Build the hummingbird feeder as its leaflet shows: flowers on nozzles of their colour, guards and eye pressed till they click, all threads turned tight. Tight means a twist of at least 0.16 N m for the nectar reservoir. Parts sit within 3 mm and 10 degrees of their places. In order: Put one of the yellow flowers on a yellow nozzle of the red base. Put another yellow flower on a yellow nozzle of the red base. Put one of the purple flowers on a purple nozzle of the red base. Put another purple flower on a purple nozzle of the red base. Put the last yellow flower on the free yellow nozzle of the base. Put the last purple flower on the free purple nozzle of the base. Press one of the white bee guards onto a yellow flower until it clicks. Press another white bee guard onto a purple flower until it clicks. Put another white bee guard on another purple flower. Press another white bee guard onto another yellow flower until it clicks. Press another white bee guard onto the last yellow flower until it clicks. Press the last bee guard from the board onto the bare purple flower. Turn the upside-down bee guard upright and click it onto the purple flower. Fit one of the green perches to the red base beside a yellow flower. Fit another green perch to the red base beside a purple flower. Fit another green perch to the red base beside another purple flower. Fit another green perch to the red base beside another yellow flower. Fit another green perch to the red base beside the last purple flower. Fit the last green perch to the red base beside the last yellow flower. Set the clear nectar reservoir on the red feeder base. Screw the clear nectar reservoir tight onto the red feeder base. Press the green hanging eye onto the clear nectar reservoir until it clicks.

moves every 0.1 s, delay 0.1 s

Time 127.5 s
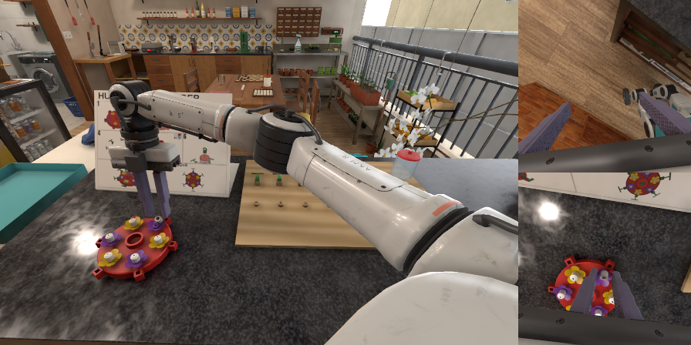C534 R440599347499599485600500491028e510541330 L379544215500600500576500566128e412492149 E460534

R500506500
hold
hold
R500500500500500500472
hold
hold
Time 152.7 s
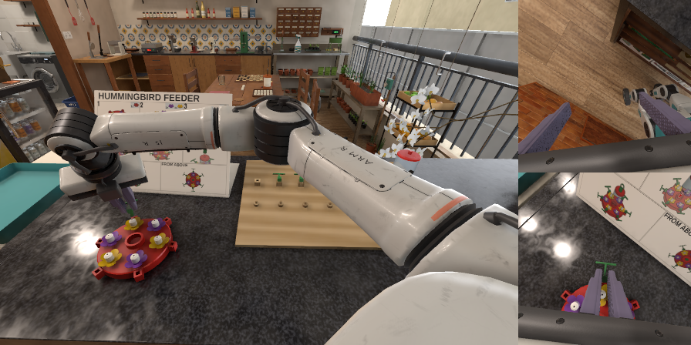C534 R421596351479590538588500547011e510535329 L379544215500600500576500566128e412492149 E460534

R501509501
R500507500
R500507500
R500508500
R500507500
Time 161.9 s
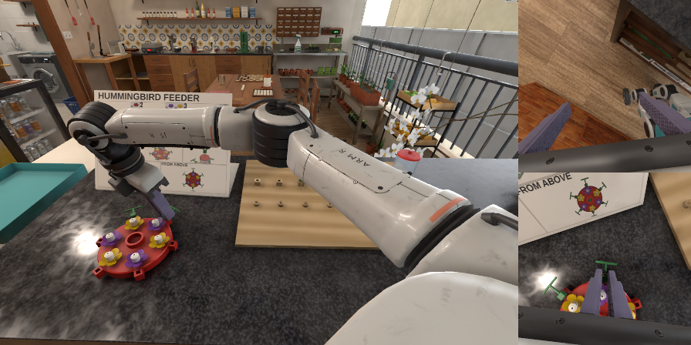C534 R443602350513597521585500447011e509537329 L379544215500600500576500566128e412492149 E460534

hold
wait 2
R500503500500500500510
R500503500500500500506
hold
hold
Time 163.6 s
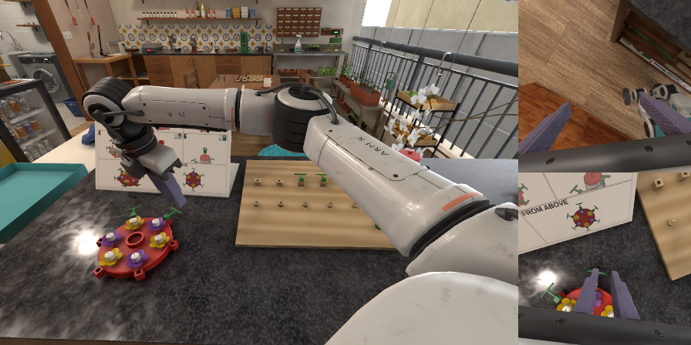C534 R453593355511597522588500452028e517532333 L379544215500600500576500566128e412492149 E460534

R558500526499490500500
R560500526498490500500
R560500526498490500500
R559500527499490500500
R559500527499490499500
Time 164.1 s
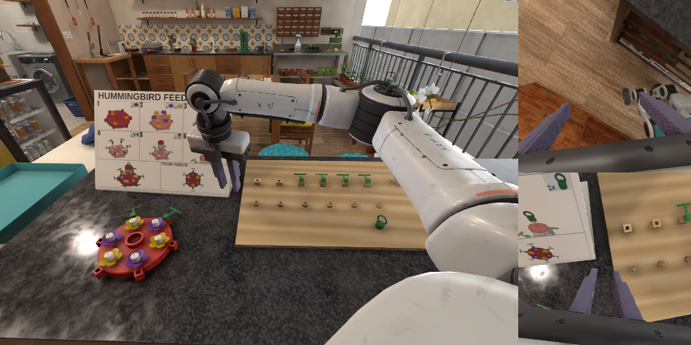C534 R485593370506597522595501470028e551534341 L379544215500600500576500566128e412492149 E460534

R559500526499490499500
R560500526499490500500
R560501526499490500500e545501485
R557501525499490499500
R553500523499491499500
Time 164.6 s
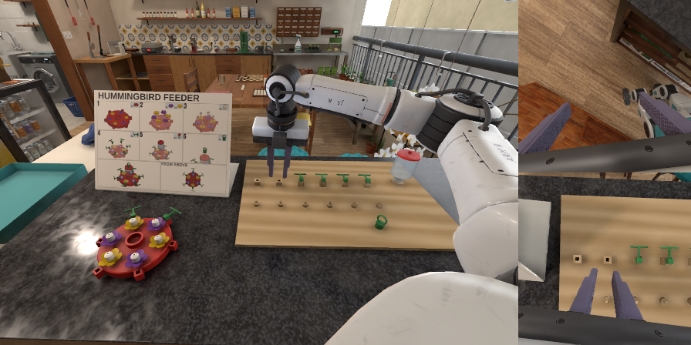C534 R517593384502598521599501489028e580536336 L379544215500600500576500566128e412492149 E460534

R542500518499493499500
R526501511500496499500
R512502506
R503504502
R500505500500500500500
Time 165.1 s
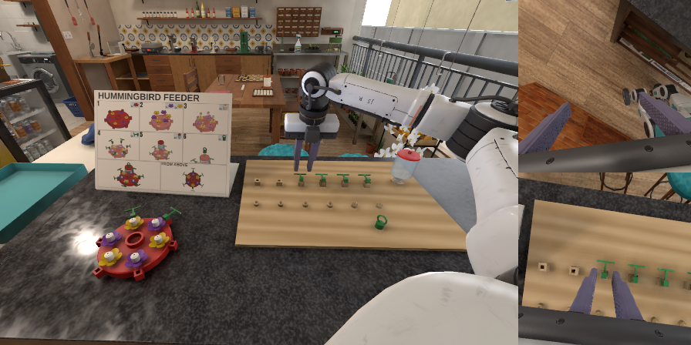C534 R533594392500598520600500498028e590538331 L379544215500600500576500566128e412492149 E460534

hold
R500501500
hold
hold
R500506500500499500500
R500512501
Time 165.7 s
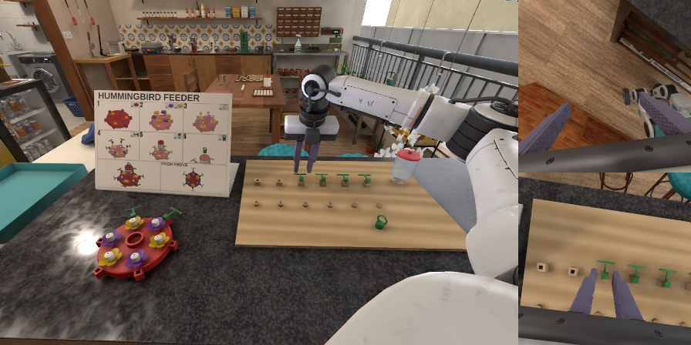C534 R533595392500598520600500498028e591538331 L379544215500600500576500566128e412492149 E460534

R500515501
R500514501
R500511500
R500506500
hold
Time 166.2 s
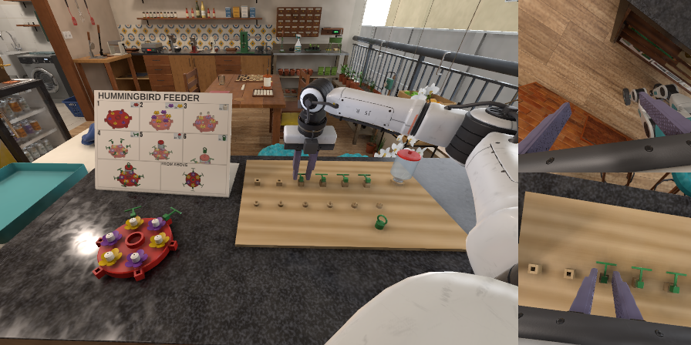C534 R533602392500598520600500499028e591539331 L379544215500600500576500566128e412492149 E460534

R500501500
R500500500500500500472
hold
hold
hold
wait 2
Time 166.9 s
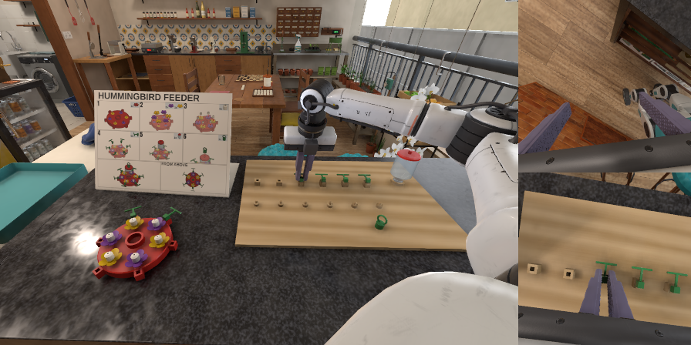C534 R533602392500598520600500499011e591540331 L379544215500600500576500566128e412492149 E460534

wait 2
R499494500
R499487500
R498477499500502500500
R494471497500506500500
R486478492500517500500
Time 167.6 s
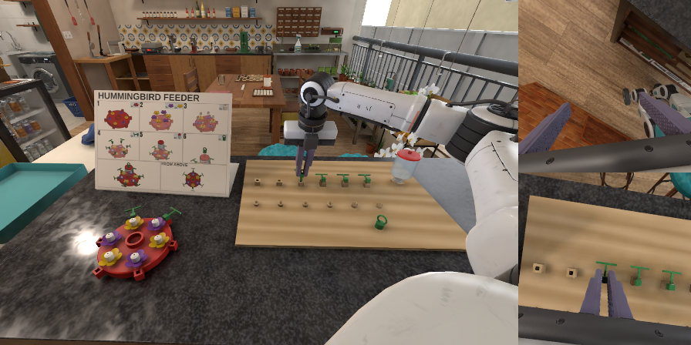C534 R533597392500598520600500498011e590538331 L379544215500600500576500566128e412492149 E460534

R476489488500528500500
R469497485500536499500e469491514
R465500482500542499500
R463500480501544500500
R462500479500544500500
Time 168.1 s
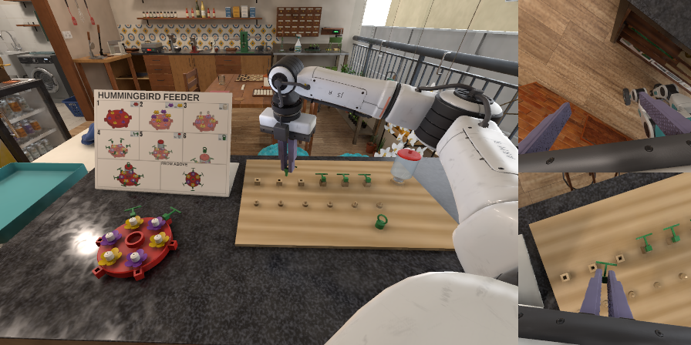C534 R519590385512598517584500445011e577534337 L379543215500600500576500566128e412492149 E460534

R462500480500544500500
R462500480500544500500
R462501479501544500500e458491503
R462501479501544500500e461491500
R461499479501544500500e462495498
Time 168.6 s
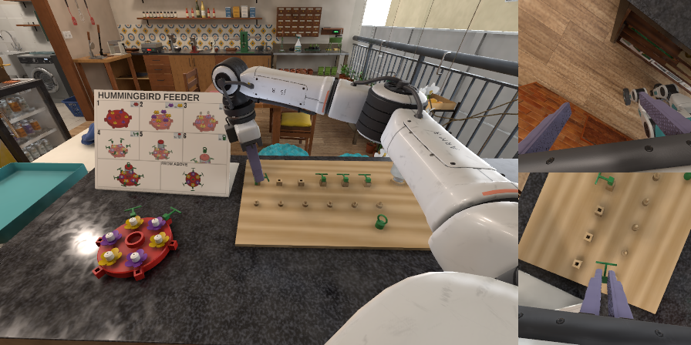C534 R498591373522598503515499401011e552532341 L379543215500600500576500566128e412492149 E460534

R460500479500544500500
R459500480500544500500
R459500480500544500500
R459500479500543500500
R459500480500543500500
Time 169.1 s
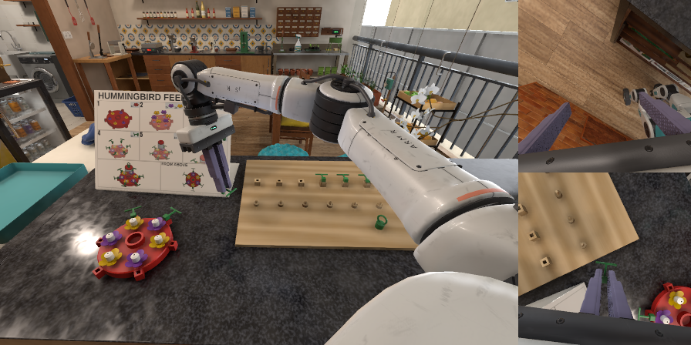C534 R476590361518597485437500423011e532531338 L379544215500600500576500566128e412492149 E460534

R458500481500544501500
R458500481500545501500
R458500481500544500500
R458500481500544500500
R458500482499544501500
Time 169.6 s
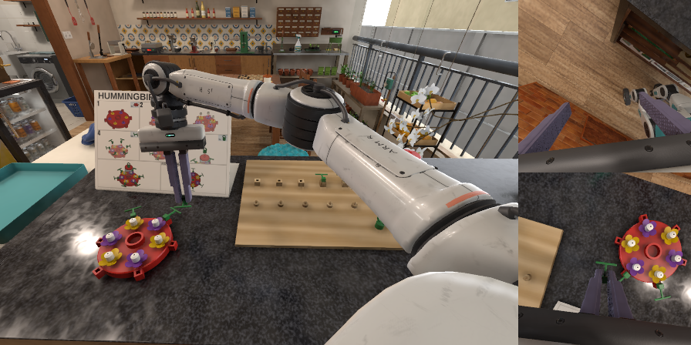C534 R453590350501597477400500495011e521533335 L379544215500600500576500566128e412492149 E460534

R458500483499544501500
R458500483499544501500
R458500484500544500500
R458500485500544500500
R459500485500544501500
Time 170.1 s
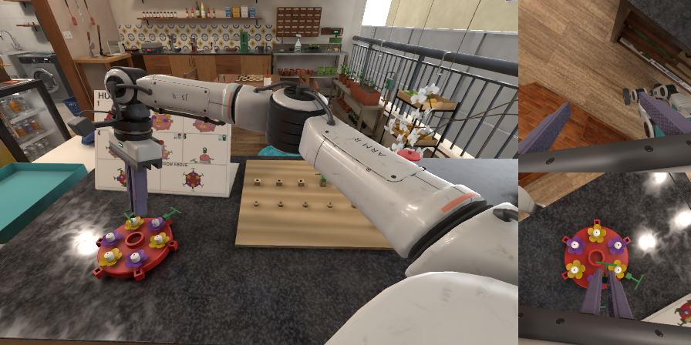C534 R430590340483597483429500571011e514532331 L379544215500600500576500566128e412492149 E460534

R461500485500543502500
R464500485499539501500e476489481
R475504487499526500500e479475478
R487507494500514500500e487469480
R494507500500510501500e490472482
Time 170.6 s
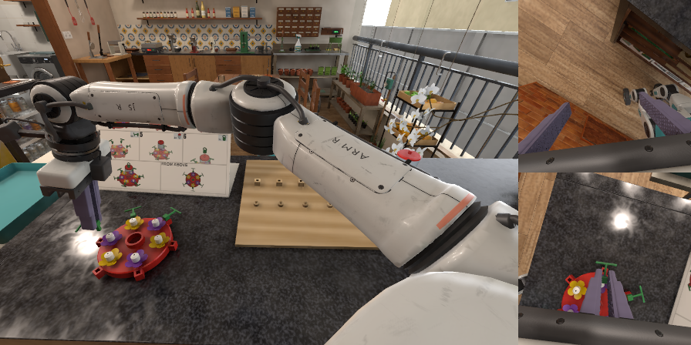C534 R411592332476597498493500600011e502525322 L379544215500600500576500566128e412492149 E460534

R496508502500507501500e492482485
R498511502e495493492
R500511500500501500500e498501499
hold
R500501500
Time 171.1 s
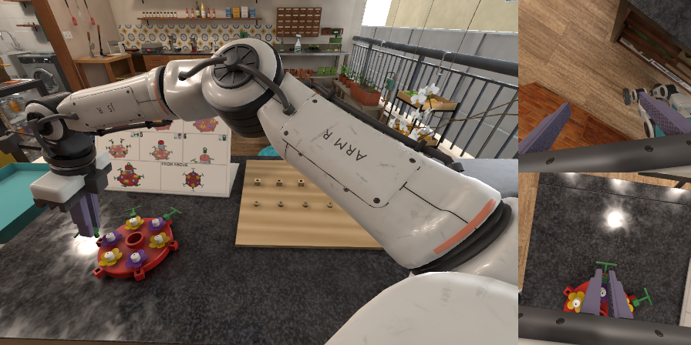C534 R409597332475597501503500600011e498518316 L379544215500600500576500566128e412492149 E460534

hold
hold
hold
R501502501500500501500
R501503502500501502500
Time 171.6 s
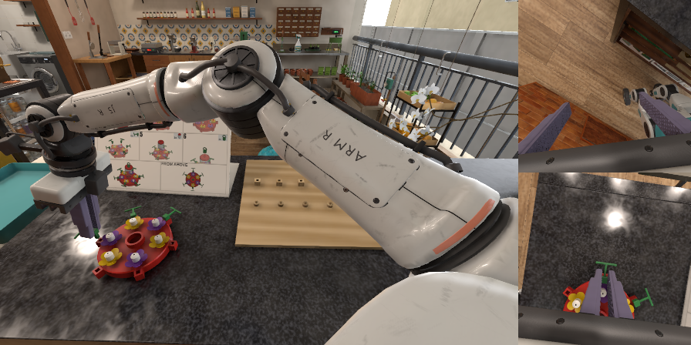C534 R409597332474597501503500600011e498518316 L379544215500600500576500566128e412492149 E460534

R501504502
R500505501
R500506500
R500506499e498499498
R500507500
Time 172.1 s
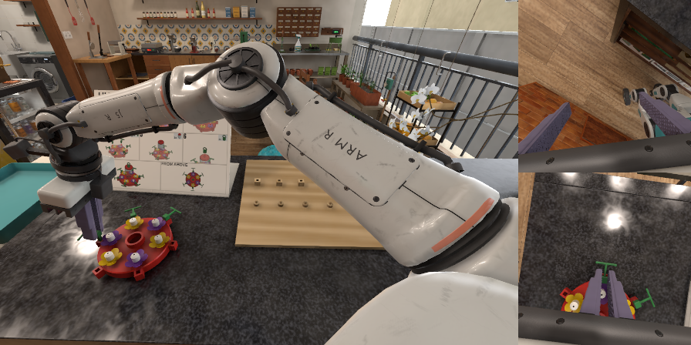C534 R409600333473596501504500600011e499518317 L379544215500600500576500566128e412492149 E460534

R500507500
R500508500
R500507500
hold
hold
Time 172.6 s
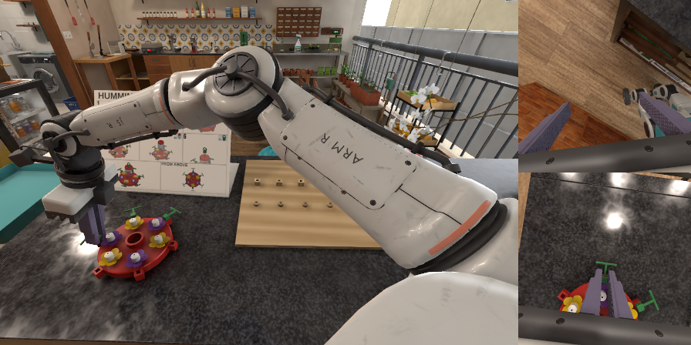C534 R409603333473596501504500600011e498519317 L379544215500600500576500566128e412492149 E460534

hold
R500502500500499500510
R500502500500499500506
hold
hold
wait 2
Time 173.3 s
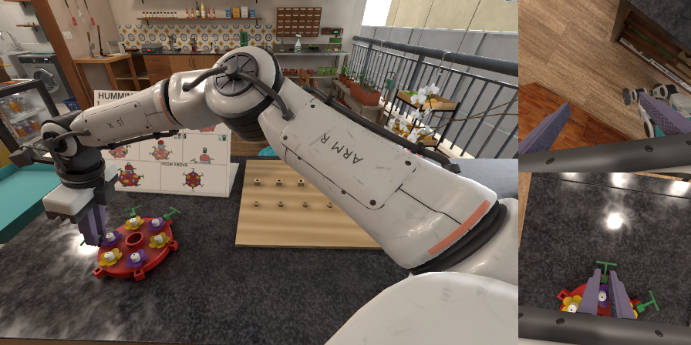C534 R409603332473596501503500600017e499520317 L379544215500600500576500566128e412492149 E460534

R500496500
R500490500
R501482501
R503475501500497500500
R512478503500489500511
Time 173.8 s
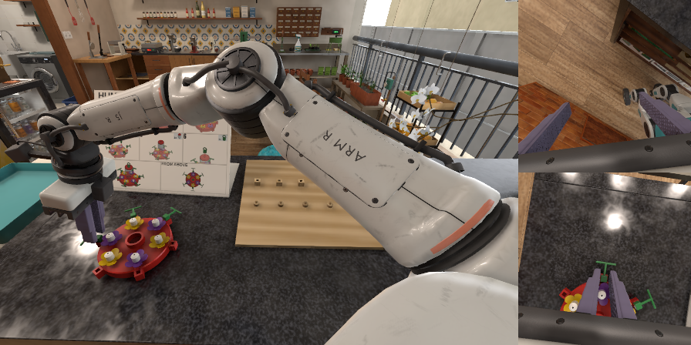C534 R409599333473596501504500600017e499518317 L379544215500600500576500566128e412492149 E460534

R523488507500478499500
R535497512500467499500
R542500514500460499500
R547501515500456499500
R548501515500455499500
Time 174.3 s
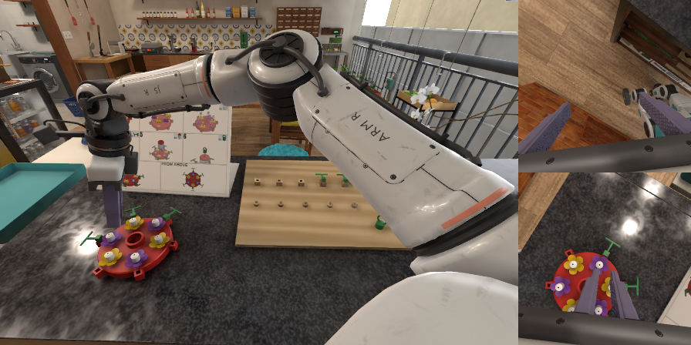C534 R423593337476596489457499591028e512516326 L379544215500600500576500566128e412492149 E460534

R548500516500455499500
R548500516501455499500
R548500517501455499500
R549501517501455499500
R549500518500455499500e515501505
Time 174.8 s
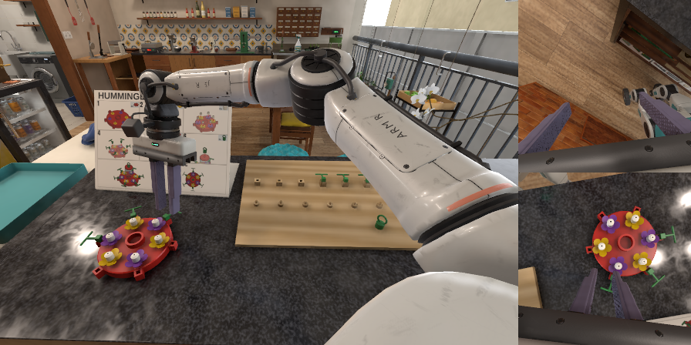C534 R450593347493597476404500527028e524521334 L379544215500600500576500566128e412492149 E460534

R549500519500455500500e516498505
R548500519501455500500
R548500519501455500500
R548500520501455500500
R547500521501455500500
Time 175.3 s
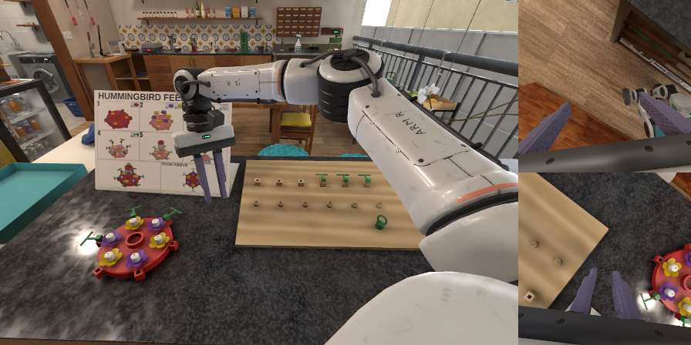C534 R477593357513597480416500445028e535521337 L379544215500600500576500566128e412492149 E460534

R547500521501455500500
R546500521500455500500
R546499521500456500500
R546500521500456500500e543499496
R545500521500455500500
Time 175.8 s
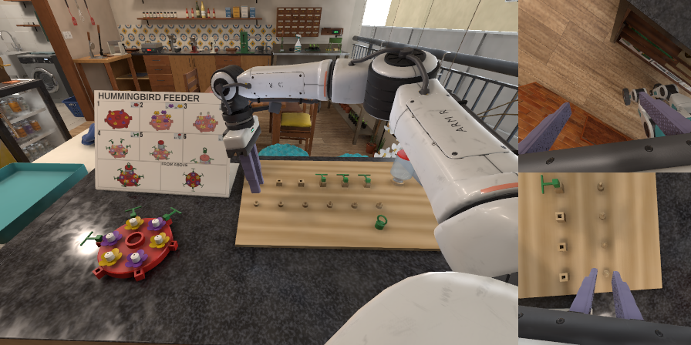C534 R502593369522598497486500401028e555521339 L379544215500600500576500566128e412492149 E460534

R544500521500455500500
R544500521500455500500
R544500520499455500500
R543500520499456500500
R543500520499456499500
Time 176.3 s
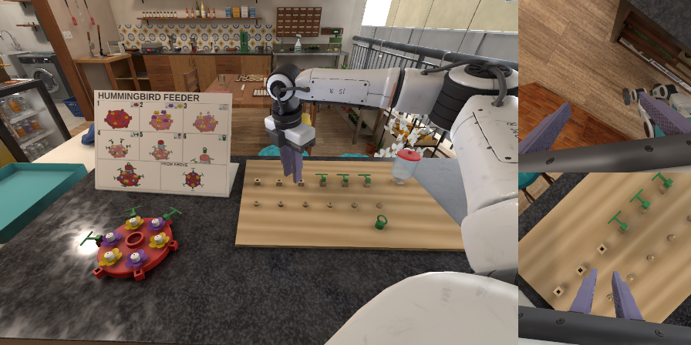C534 R527593381515598514566501425028e582526334 L379544215500600500576500566128e412492149 E460534

R541500518500457499500
R538500517500459500500
R530500513500468500500
R519501508500480499500
R509502504500490499500
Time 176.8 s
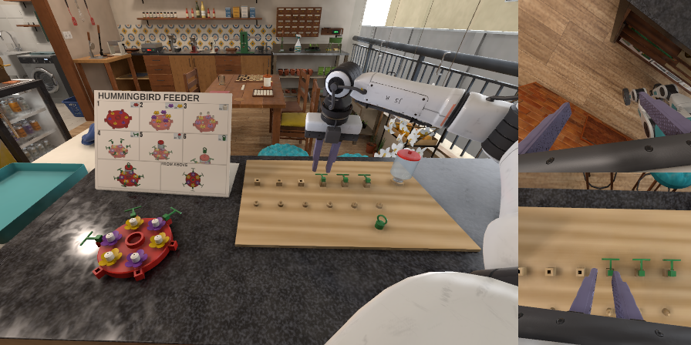C534 R548593390501598520600501490028e600536324 L379544215500600500576500566128e412492149 E460534

R503505501
R500505500
hold
hold
hold
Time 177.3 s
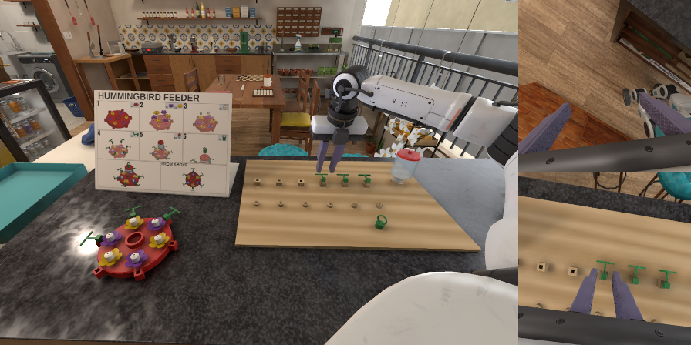C534 R550595392500598520600500499028e601537323 L379544215500600500576500566128e412492149 E460534

R500506500
R500512500
R500515500500501500500
R500515500
R500511500
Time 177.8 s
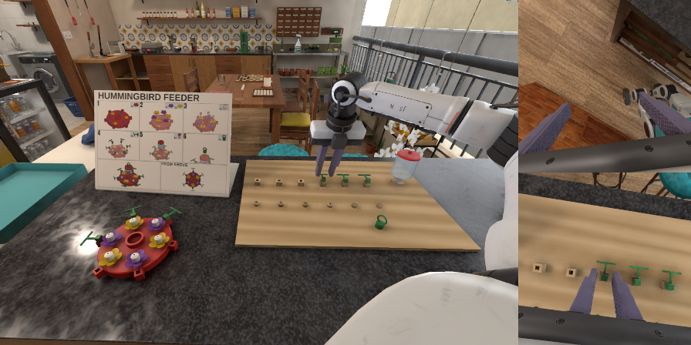C534 R550599391500598520600500498028e601537323 L379544215500600500576500566128e412492149 E460534

R500506500
R499503500
hold
R500500500
R500499500500500500472
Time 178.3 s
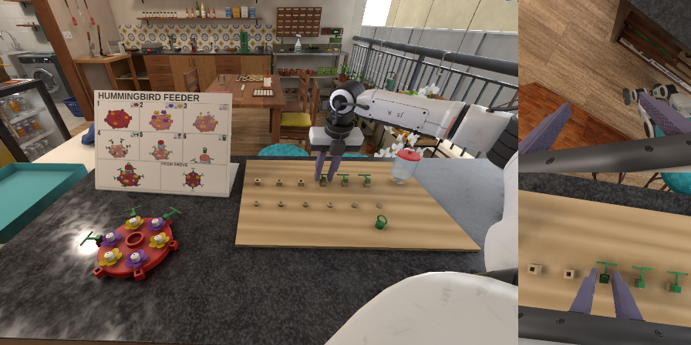C534 R550603391500598520600500498028e601538323 L379544215500600500576500566128e412492149 E460534

hold
hold
hold
hold
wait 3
R500495500
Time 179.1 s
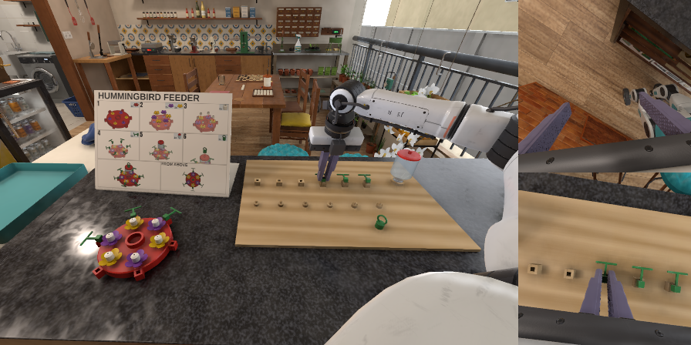C534 R550602391500598520600500498011e601538323 L379544215500600500576500566128e412492149 E460534

R500487500
R498477498500501500500
R493471495500503500500e495491503
R479478488500510499500e491487506
R466489480500517499500e485485510
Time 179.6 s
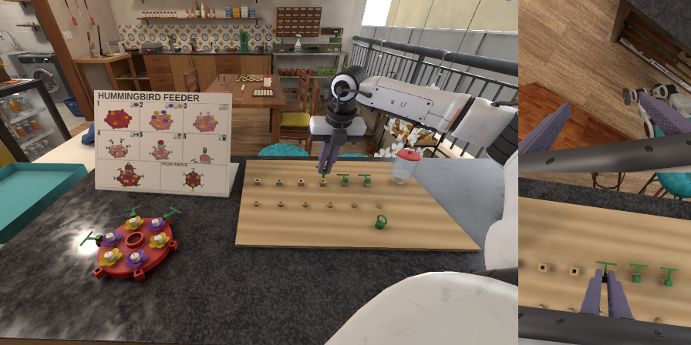C534 R548593390500598520600501496011e601536323 L379544215500600500576500566128e412492149 E460534

R455497473500521499500e478483514
R449499469500524500500e470481517
R446500466500526500500e463479518
R446500466501526501500e458479517
R446500467501526501500e453480515
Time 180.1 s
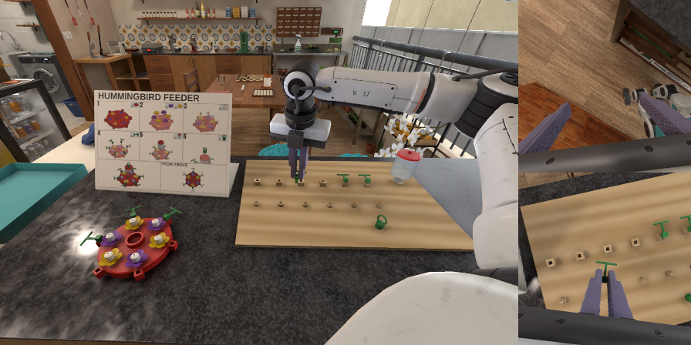C534 R524590375510598519590499457011e586526332 L379544215500600500576500566128e412492149 E460534

R446501467500526501500e447483513
R446500467500526500500e444484509
R446500466500526500500e442487505
R446500466501526500500e442492501
R446500466501525500500e442494496
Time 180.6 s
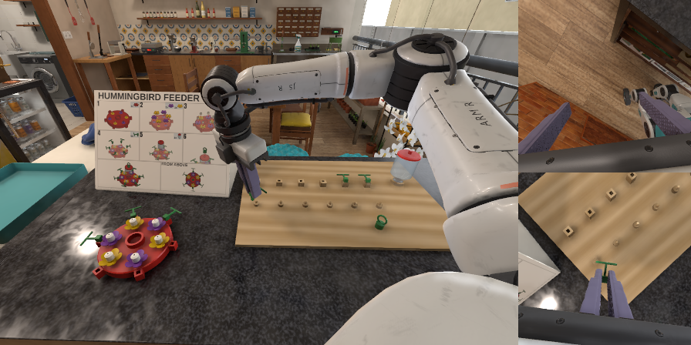C534 R495590357520597513559499419011e556516337 L379544215500600500576500566128e412492149 E460534

R446500466500525501500e442497492
R445500466500526501500e443499487
R447500467501525500500
R452501470501523500500
R464506478500517500500
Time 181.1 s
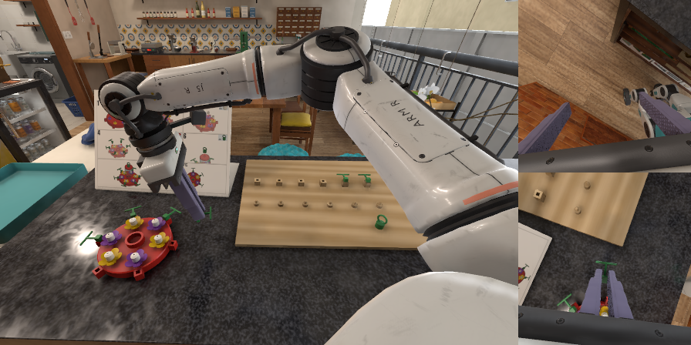C534 R465590337525597503514500401011e523515331 L379543215500600500576500566128e412492149 E460534

R478513487500510501500
R490515495500505501500
R498513499
R500508500
hold
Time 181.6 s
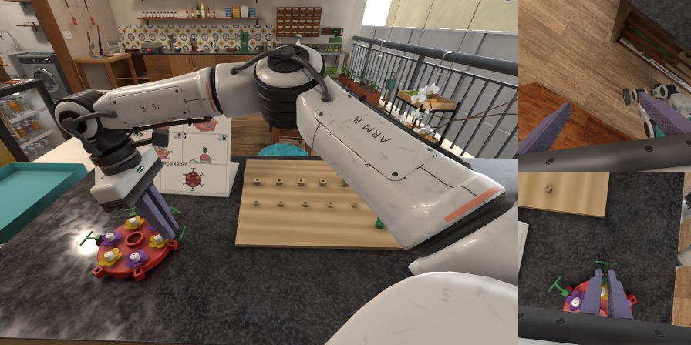C534 R454596330526597499496500400011e511520327 L379543215500600500576500566128e412492149 E460534

hold
hold
R500504501
R500507502
R500508502
R500506501
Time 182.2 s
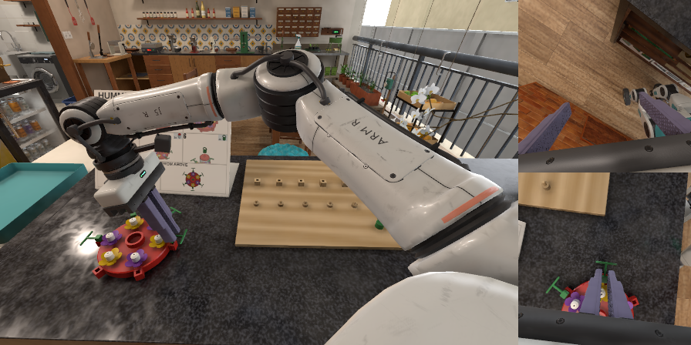C534 R454598331525597499496500400011e511521327 L379543215500600500576500566128e412492149 E460534

R500506500
R500508500
R500508500
R500507500
hold
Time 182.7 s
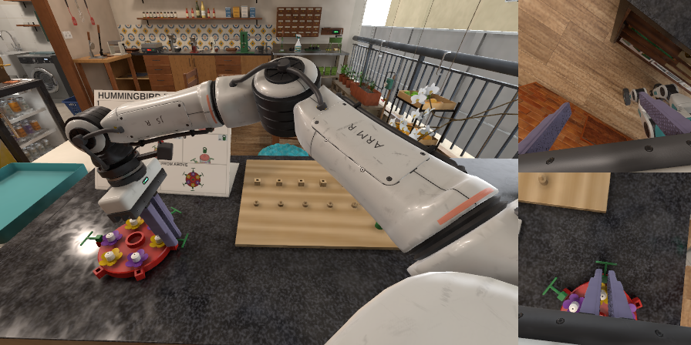C534 R454602331526597499496500400011e511523328 L379543215500600500576500566128e412492149 E460534

hold
hold
R500502500500500500510
R500502500500500500506
hold
hold
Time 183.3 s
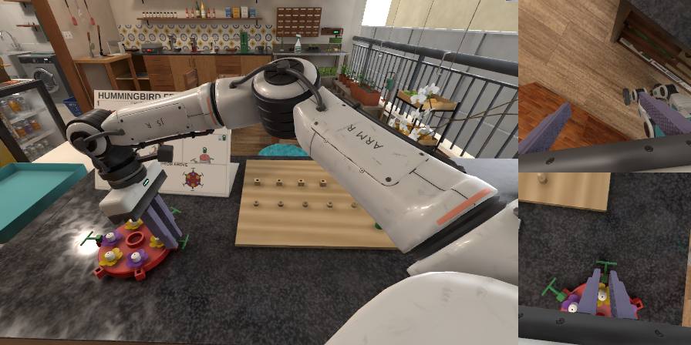C534 R454603331525597499496500400021e511523328 L379543215500600500576500566128e412492149 E460534

R500496500
R500490500
R501482501500499501500
R504475502500498500500
R515478507500494500511
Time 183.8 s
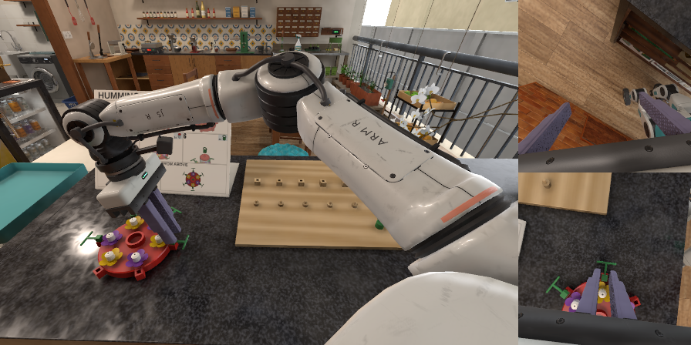C534 R455598331525597499497500400017e512521328 L379543215500600500576500566128e412492149 E460534

R529488515500488500500
R544497524500483500500e544489516
R554500529499479501500
R558500530499477501500
R558500530500477500500
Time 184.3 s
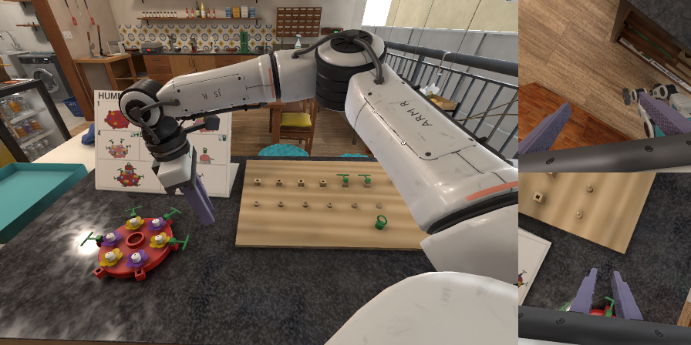C534 R476593343522597506526500403028e531516334 L379544215500600500576500566128e412492149 E460534

R558500530500477500500
R558500531499477499500
R558500531499477499500e560510495
R558500531500476500500e561511489
R558500530500476500500
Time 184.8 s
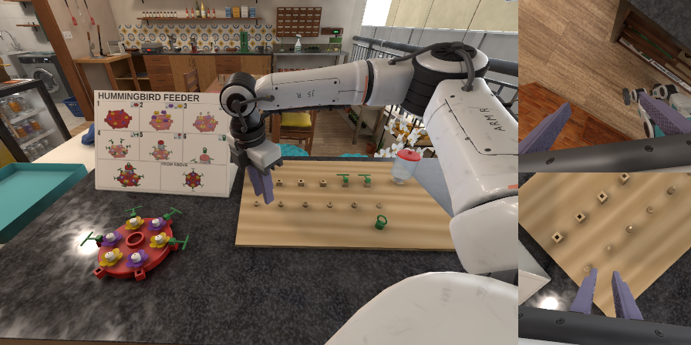C534 R507593360516598515565500424028e566519337 L379544215500600500576500566128e412492149 E460534

R558500530499477499500
R558500530499477499500
R558500530500477499500
R558500530500477499500
R557499530500476499500
